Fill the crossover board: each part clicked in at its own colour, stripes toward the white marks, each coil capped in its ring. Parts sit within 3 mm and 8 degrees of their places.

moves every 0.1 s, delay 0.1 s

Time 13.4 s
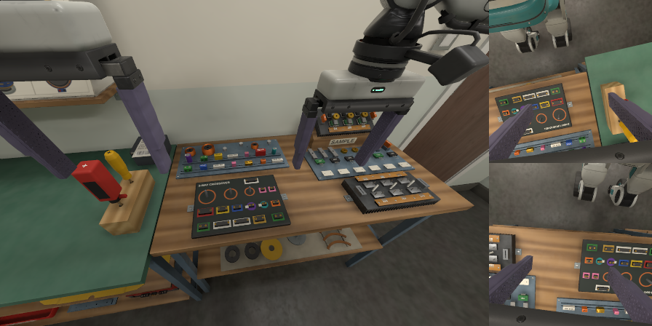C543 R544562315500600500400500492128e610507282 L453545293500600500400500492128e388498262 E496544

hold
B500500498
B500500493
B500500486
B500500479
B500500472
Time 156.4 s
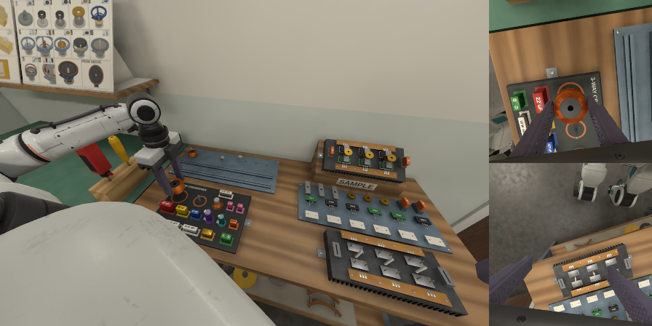C540 R591563259500600500424500565128e613508188 L441605345500600500524500597055e382550300 E541540

L500501500
L500503500
L500507500
L500509500
hold
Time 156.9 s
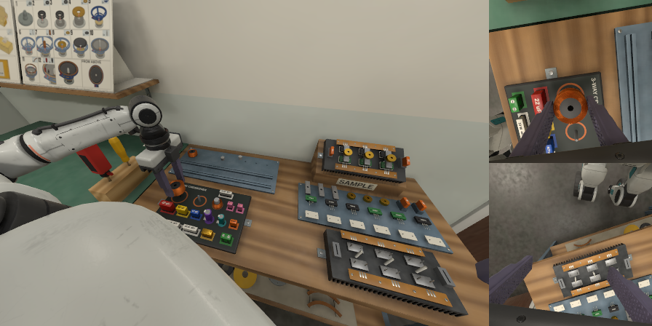C540 R591563259500600500424500565128e613508188 L441608345500600500525500597055e382550300 E541540

L500500500
L500499500
hold
L500500500e501505500
L500505500e500504499
L500510500
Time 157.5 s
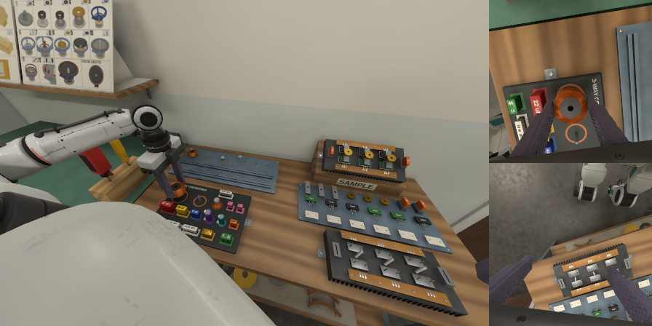C540 R591563259500600500424500565128e613508188 L441609345500600500525500597055e382551299 E541540

L500512499
L500511500
L500508500
L500505500
hold
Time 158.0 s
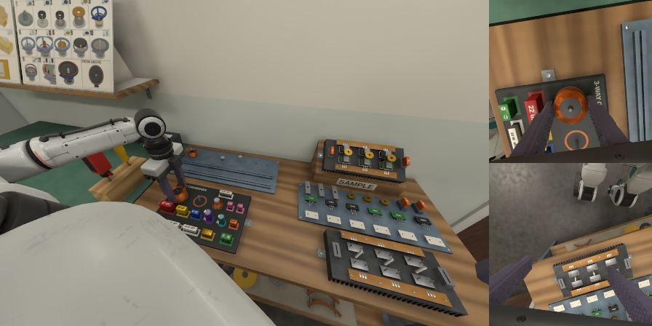C540 R591563259500600500424500565128e614508188 L441615345500600500525500597055e381551299 E541540

hold
hold
L500501500500500500510
hold
hold
L500500500
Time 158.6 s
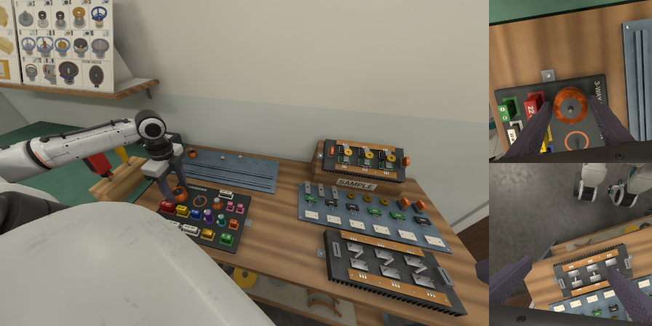C540 R591563259500600500424500565128e613508188 L441616345500600500525500597065e381550299 E541540

L500494499
L500485499
L500476505
L500469514e506500512
L499472526500500500493
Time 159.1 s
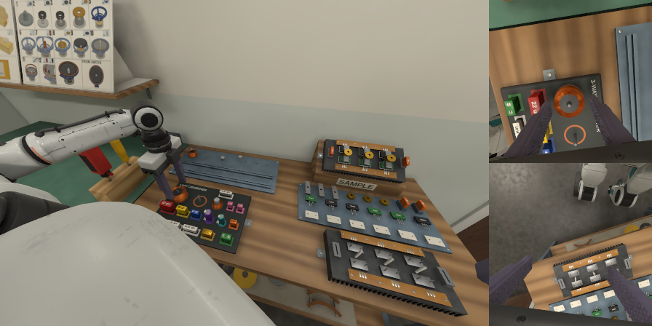C540 R591563259500600500424500565128e614508188 L441608346500600500524500597065e382550299 E541540

L498482538
L497492545
L497498548
L497500549
L498500549
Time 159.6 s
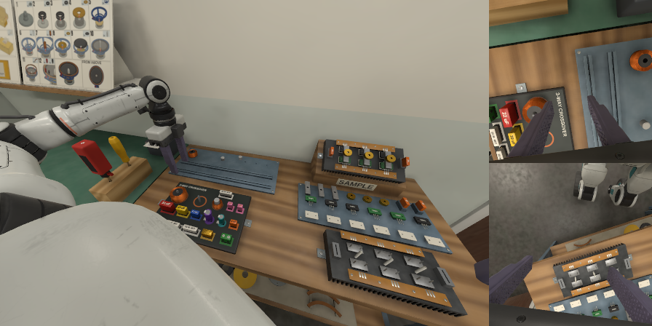C540 R591564259500600500424500565128e614508188 L439601369500600499524501597058e388545312 E541540

L498501549
L497501549
L497501549
L497502549
L497509543
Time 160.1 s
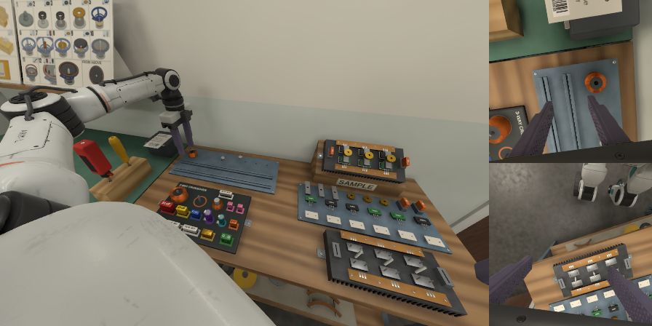C540 R591564259500600500424500565128e614508188 L438601395501600499524501597058e403536327 E541540

L498518533
L498523521
L498522509
L499515502
L500506500
